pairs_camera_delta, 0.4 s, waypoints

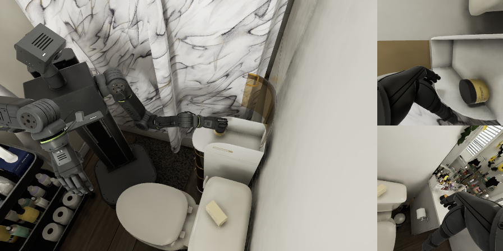R -298 139 648, 5 56 83, 46 72 -52, 81, tips 13 -10 103, 18 89 104, 3 90 105, -11 90 102, -24 88 86. L 153 -11 1197, 49 -15 86, -86 -27 44, 81, tips 13 8 104, 17 -86 105, 4 -87 105, -11 -87 102, -23 -85 87. Camera 1894, -5 -56 -83

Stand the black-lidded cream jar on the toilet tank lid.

R: rotation rx=+0.0 ry=+0.1 rz=+0.0 | L: position x=+9 y=+5 z=+17 rotation rx=-7.8 ry=-1.8 rz=+1.7 thumb thumb_x=+0 thumb_y=-1 thumb_z=+0 index index_x=+0 index_y=-1 index_z=+0 middle middle_x=+0 middle_y=+0 middle_z=+0 ring ring_x=+0 ring_y=+1 ring_z=+0 little little_x=-1 little_y=-1 little_z=-1
